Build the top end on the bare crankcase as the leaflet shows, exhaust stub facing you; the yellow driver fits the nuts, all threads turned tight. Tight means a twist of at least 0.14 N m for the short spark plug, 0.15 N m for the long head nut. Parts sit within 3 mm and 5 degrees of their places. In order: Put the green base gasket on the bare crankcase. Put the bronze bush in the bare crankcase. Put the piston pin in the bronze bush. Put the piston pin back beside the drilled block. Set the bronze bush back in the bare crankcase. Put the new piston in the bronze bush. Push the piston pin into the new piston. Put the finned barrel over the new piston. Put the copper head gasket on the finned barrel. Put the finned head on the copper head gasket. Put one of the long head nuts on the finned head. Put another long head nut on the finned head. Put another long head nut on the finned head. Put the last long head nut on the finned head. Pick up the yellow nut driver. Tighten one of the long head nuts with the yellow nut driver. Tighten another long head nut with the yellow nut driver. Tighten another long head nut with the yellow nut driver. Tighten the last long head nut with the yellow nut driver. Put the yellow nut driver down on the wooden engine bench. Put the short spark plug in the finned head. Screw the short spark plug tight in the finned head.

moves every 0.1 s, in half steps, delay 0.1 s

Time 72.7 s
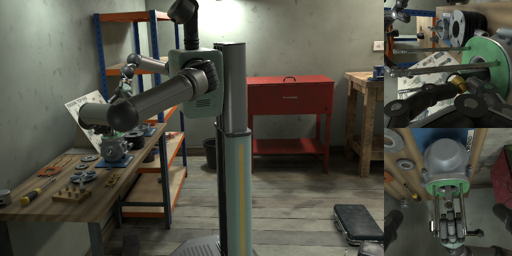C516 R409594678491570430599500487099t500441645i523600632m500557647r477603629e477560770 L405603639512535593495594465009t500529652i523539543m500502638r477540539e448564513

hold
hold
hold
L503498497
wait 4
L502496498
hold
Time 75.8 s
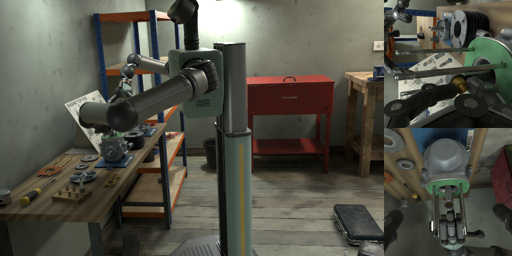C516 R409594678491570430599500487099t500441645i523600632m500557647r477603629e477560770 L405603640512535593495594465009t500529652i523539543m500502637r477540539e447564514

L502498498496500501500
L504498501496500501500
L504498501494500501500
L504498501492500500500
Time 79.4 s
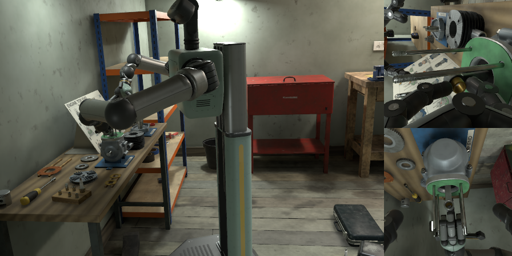C516 R409594678491570430599500487099t500441645i523600632m500557647r477603629e477560770 L405604640512537592496593463016t500529652i523542546m500496642r477543543e447564514

L500500482m500495502
L499500477m500495502
L500498480m500495502
L501488486m500496502
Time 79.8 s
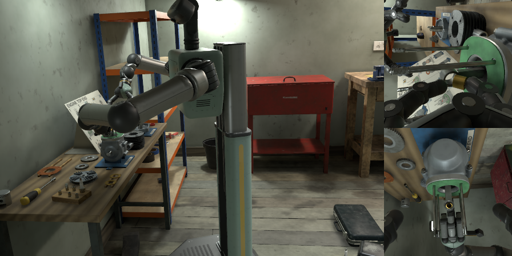C516 R409594678491570430599500487099t500441645i523600632m500557647r477603629e477560770 L405604636512535593496594465021t500529652i523542546m500490644r477543543e449564512

L501480494m500497502
L500480498m500498501
L502486498m500498501
L502490498
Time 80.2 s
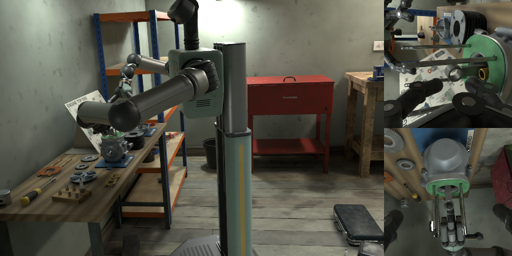C516 R409594678491570430599500487099t500441645i523600632m500557647r477603629e477560770 L405601635512535593496594465025t500529652i523542546m500487646r477543543e450563511

L502496498
hold
hold
Li500502504m500498499
Lm500494502
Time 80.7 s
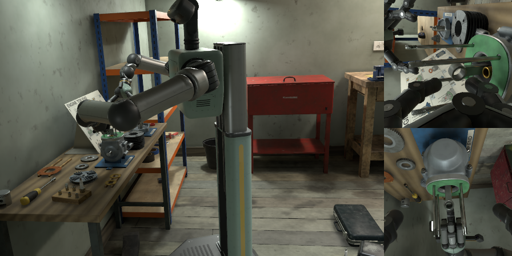C516 R409594678491570430599500487099t500441645i523600632m500557647r477603629e477560770 L405600635512535593496594465026t500529652i523542546m500486646r477543543e450563511

Li500502504m500494502
Li500501504m500494502
Li500501504m500494501
Li500501504m500494501
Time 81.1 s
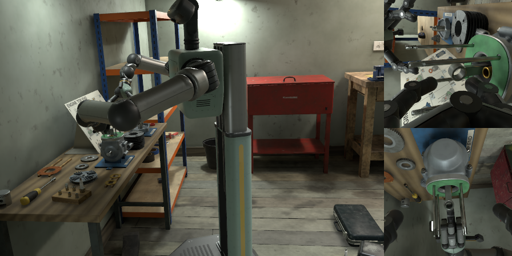C516 R409594678491570430599500487099t500441645i523600632m500557647r477603629e477560770 L405600635512535593496594465032t500529652i523545551m500479648r477543543e450563511

Li500501505m500494501
Li500501505m500494501
Li500501505m500494501
Li500501505m500494501
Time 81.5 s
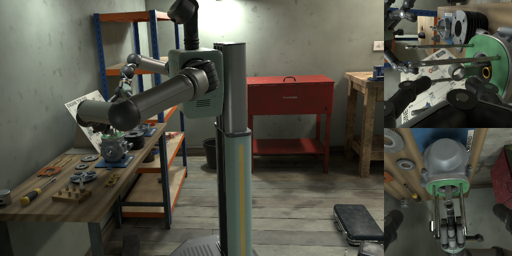C516 R409594678491570430599500487099t500441645i523600632m500557647r477603629e477560770 L405600635512535593496594465039t500529652i523546557m500472649r477543543e450563511

Li500501505m500494501
Li500501505m500494501
L503498497i500501505m500494500
L502496490i500501505m500494500
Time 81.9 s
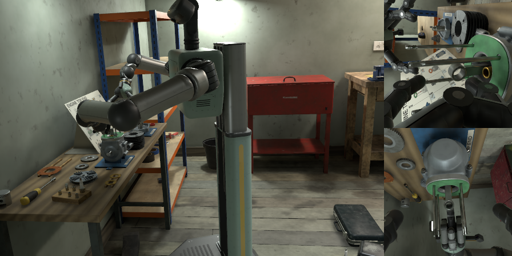C516 R409594678491570430599500487099t500441645i523600632m500557647r477603629e477560770 L405600635512535593496594465046t500529652i523547562m500465651r477543543e450563511

L500494484i500500505m500494500
L499492475i500500505m500494500
L499492469i500500505m500494500
L500494465497498497500i500500505m500494500
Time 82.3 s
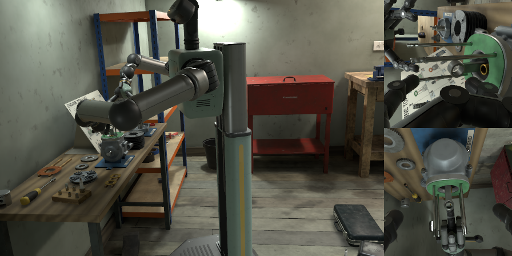C516 R409594678491570430599500487099t500441645i523600632m500557647r477603629e477560770 L404599631512535593496594465053t500529652i523548568m500458651r477543543e452561509

L502496466493496494500i500500505m500494500
L504500472489494493500i500500505m500494500e511478486
L507506479486492491500i500500505m500494499
L510508484484490488500i500500505m500494499
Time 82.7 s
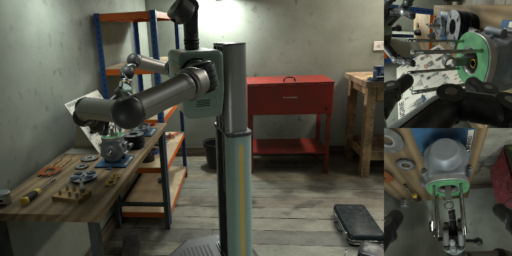C516 R409594678491570430599500487099t500441645i523600632m500557647r477603629e477560770 L404599625510540591501591459060t500529652i523548574m500451651r477543543e454558505

L509510488484490488500i500500505m500494499
L509510488482490490500i500500505m500494499
L510510490482490490500i500499505m500494499
L510510492484490488500i500499505m500494499
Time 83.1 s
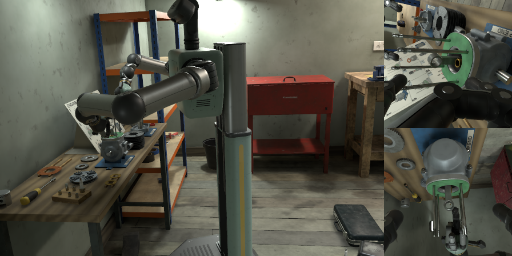C516 R409594678491570430599500487099t500441645i523600632m500557647r477603629e477560770 L406602622507551586512585449067t500529652i523548580m500444649r477543543e454555505

L510510492484490488500i500499505m500494499
L508510490484490490500i500499505m500494499
L508510490484490490500i500499505m500494499
L510510492484490488500i500499505m500494498
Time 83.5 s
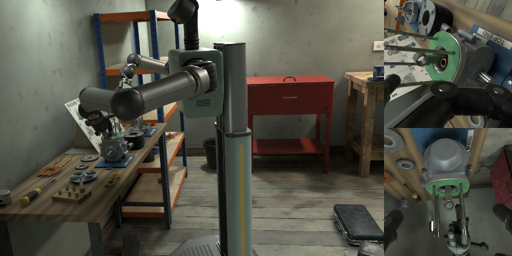C516 R409594678491570430599500487099t500441645i523600632m500557647r477603629e477560770 L407605620505560579524577440074t500529652i523547585m500437648r477543543e454552505

L510510492484490488500i500499505m500494498
L510510492484490488500i500499505m500494498
L508510492484492488500i500499505m500494498
L508510490484492488500i500499505m500494498
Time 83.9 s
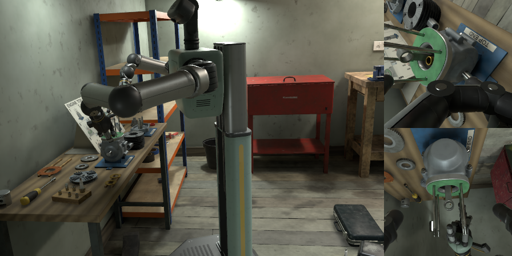C516 R409594678491570430599500487099t500441645i523600632m500557647r477603629e477560770 L409608619505569572535566434081t500529652i523546591m500431646r477543543e451550507

L508510490484490490500i500498505
L510510492484490490500i500498505m500496499e485482513
L510510492484490488500i500498505e484480515
L508510492484490488500i500498505m500497499
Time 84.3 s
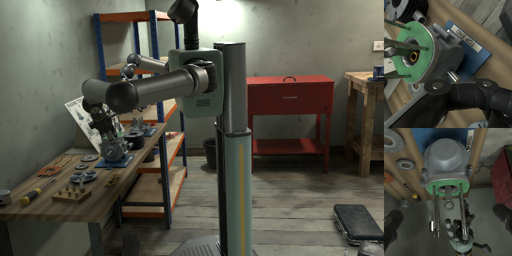C516 R409594678491570430599500487099t500441645i523600632m500557647r477603629e477560770 L410610617507577564545555429086t500529652i523544597m500425645r477543543e449546510

L508510492484490490500i500498505m500497499
L510510490484490490500i500498505
L510512490484490488500i500498505
L508508493488492491500i500498505m500498499
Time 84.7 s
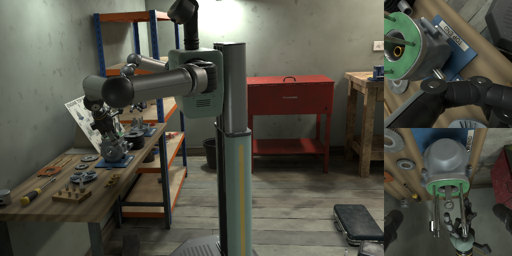C516 R409594678491570430599500487099t500441645i523600632m500557647r477603629e477560770 L412613615509583555555542427089t500529652i523542603m500422644r477543543e446544513

L505504495491496494500i500498505
L503502495495498497500i500498505
L502500498i500497505m500499500
Li500497505
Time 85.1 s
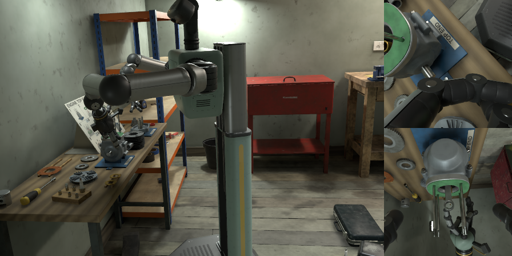C516 R409594678491570430599500487099t500441645i523600632m500557647r477603629e477560770 L412614614511586550559535427091t500529652i523540608m500421643r477543543e444543515

Li500497505
Li500497505m500499500
Li500497505m500498500
Li500497505m500498499
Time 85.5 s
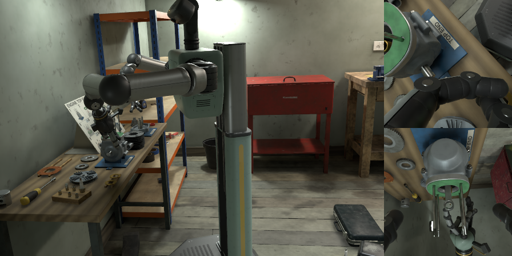C516 R409594678491570430599500487099t500441645i523600632m500557647r477603629e477560770 L412614614511586550559535427092t500529652i523536614m500419643r477543543e444543515

Li500497505m500497499
Li500497505m500497499
Li500497505
Li500496504m500498499
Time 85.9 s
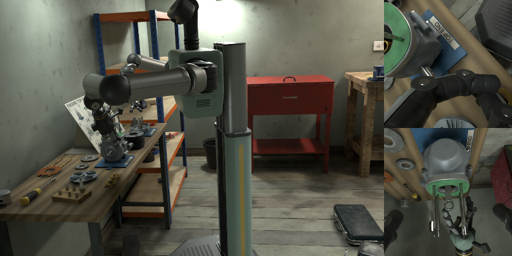C516 R409594678491570430599500487099t500441645i523600632m500557647r477603629e477560770 L412614614511586550559535427096t500529652i523533620m500415642r477543543e444543515

Li500496504
Li500496504
Li500496504
Li500496504
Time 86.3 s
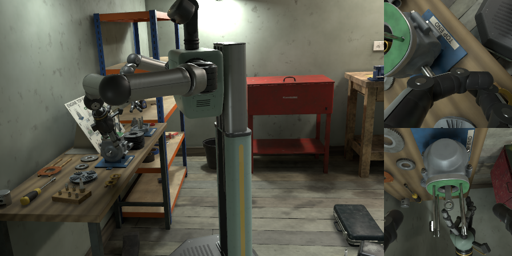C516 R409594678491570430599500487099t500441645i523600632m500557647r477603629e477560770 L412614614511586550559535427097t500529652i523528625m500414641r477543543e444543515

Li500496504
Li500496504
Li500496504
Li500496504
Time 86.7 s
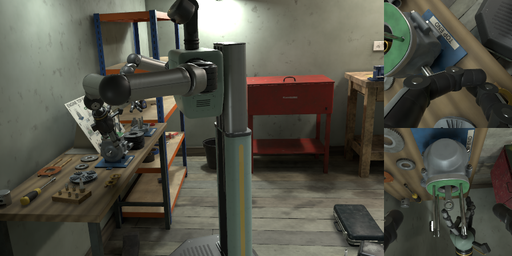C516 R409594678491570430599500487099t500441645i523600632m500557647r477603629e477560770 L412614614511586550559535427098t500529652i523524630m500414641r477543543e444543515

Li500496504
Li500495504
Li500495504
Li500495504
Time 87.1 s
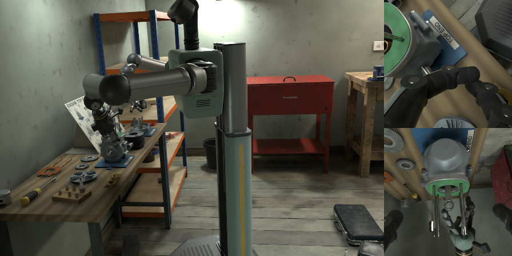C516 R409594678491570430599500487099t500441645i523600632m500557647r477603629e477560770 L412614614511586550559535427098t500529652i523519634m500414641r477543543e444543515

Li500495504
Li500495503
Li500495503
Li500495503
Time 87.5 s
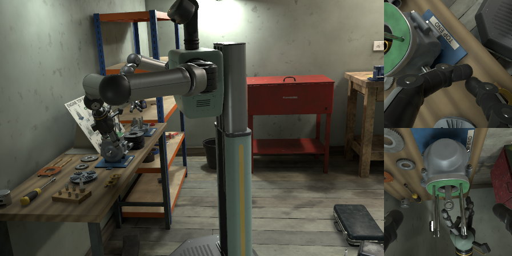C516 R409594678491570430599500487099t500441645i523600632m500557647r477603629e477560770 L412614614511586550559535427098t500529652i523513639m500414641r477543543e444543515

Li500495503
Li500495503
Li500495503
Li500495503
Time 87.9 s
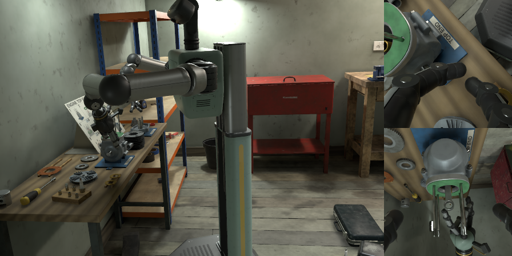C516 R409594678491570430599500487099t500441645i523600632m500557647r477603629e477560770 L412614614511586550559535427098t500529652i523507642m500414641r477543543e444543515

Li500495503
Li500495503
Li500494503
Li500494503
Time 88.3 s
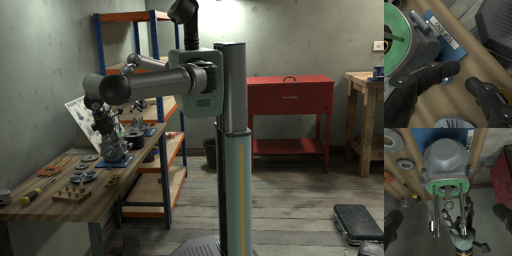C516 R409594678491570430599500487099t500441645i523600632m500557647r477603629e477560770 L412614614511586550559535427098t500529652i523502646m500414641r477543543e444543515

Li500494502
Li500494502
Li500494502
Li500494502
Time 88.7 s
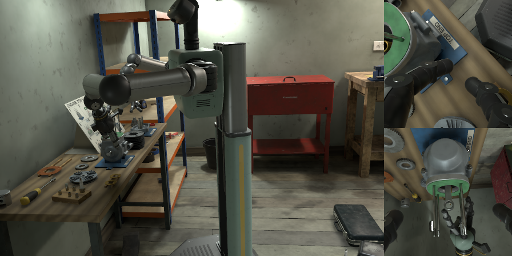C516 R409594678491570430599500487099t500441645i523600632m500557647r477603629e477560770 L412614614511586550559535427098t500529652i523495648m500414641r477543543e444543515

Li500494502
Li500494502
Li500494502
Li500494502
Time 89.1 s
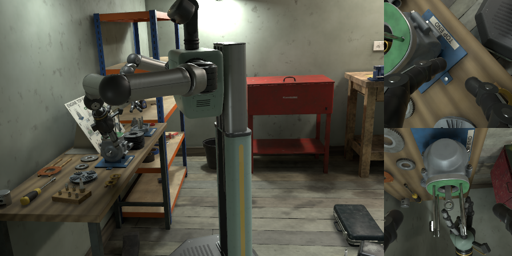C516 R409594678491570430599500487099t500441645i523600632m500557647r477603629e477560770 L412614614511586550559535427098t500529652i523488651m500414641r477543543e444543515

Li500494501
Li500494501
Li500494501
Li500494501
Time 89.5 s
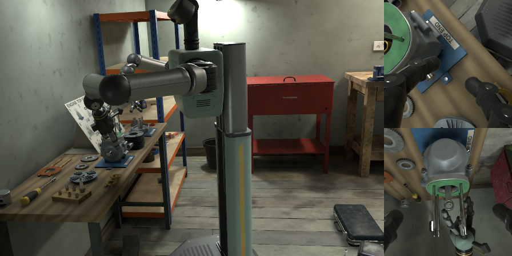C516 R409594678491570430599500487099t500441645i523600632m500557647r477603629e477560770 L412614614511586550559535427098t500529652i523481652m500414641r477543543e444543515

Li500494501
Li500494501
Li500494501
Li500494501
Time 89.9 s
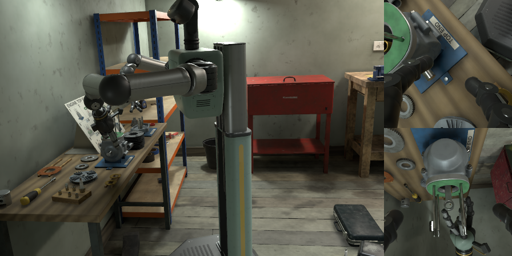C516 R409594678491570430599500487099t500441645i523600632m500557647r477603629e477560770 L412614614511586550559535427098t500529652i523471654m500414641r477543543e444543515

Li500494501
Li500495500
Li500496500
Li500496500
Li500496500
Li500496500
hold
Li500497499
Li500497499
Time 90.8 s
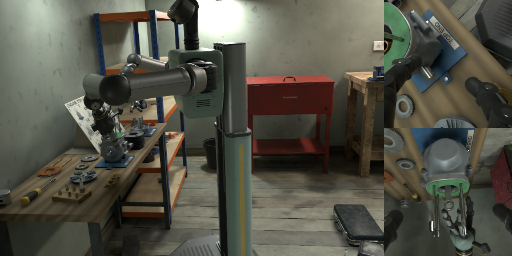C516 R409594678491570430599500487099t500441645i523600632m500557647r477603629e477560770 L412614614511586550559535427098t500529652i523461654m500414641r477543543e444543515

Li500496499
Li500495500
Li500494500
Li500495500
Li500496499
Li500497499
Li500497499
Li500496499
Li500495499
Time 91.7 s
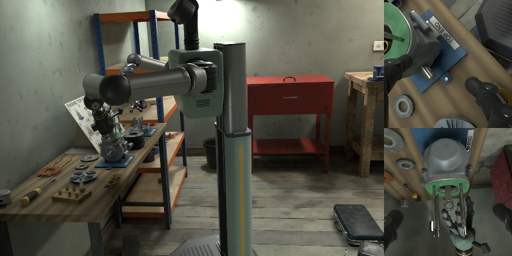C516 R409594678491570430599500487099t500441645i523600632m500557647r477603629e477560770 L412614614511586550559535427098t500529652i523451652m500414641r477543543e444543515

Li500495499
Li500495499
Li500495499
Li500495499
Li500495499
Li500496499
Li500496499
Li500496499
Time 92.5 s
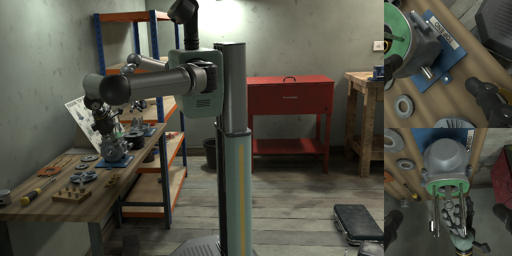C516 R409594678491570430599500487099t500441645i523600632m500557647r477603629e477560770 L412614614511586550559535427098t500529652i523440650m500414641r477543543e444543515

Li500496499
Li500496499
Li500497499
Li500497499
Li500497499
Li500497499
Li500497499
Li500497499
Li500497499
Li500498499
hold
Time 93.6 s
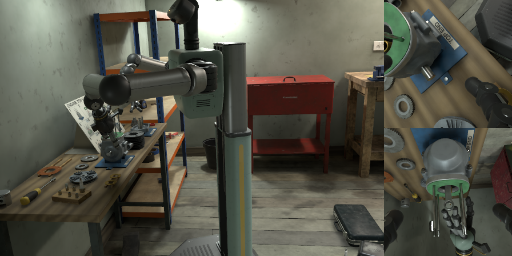C516 R409594678491570430599500487099t500441645i523600632m500557647r477603629e477560770 L412614614511586550559535427098t500529652i523431647m500414641r477543543e444543515

L502498500500502498500
L502500502
L501500506499504496500
L502500509500506492500
L502500511500506492500
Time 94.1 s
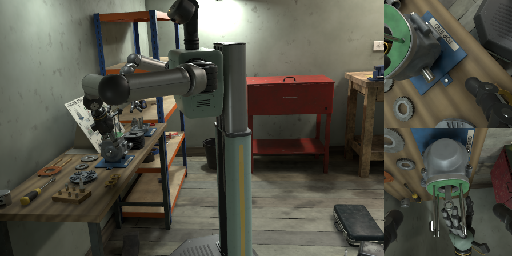C516 R409594678491570430599500487099t500441645i523600632m500557647r477603629e477560770 L412615615514586549558533425098t500529652i523431647m500414641r477543543e442543517

L502502511499506494500
L502502509
L502502509500502498500
L504502509
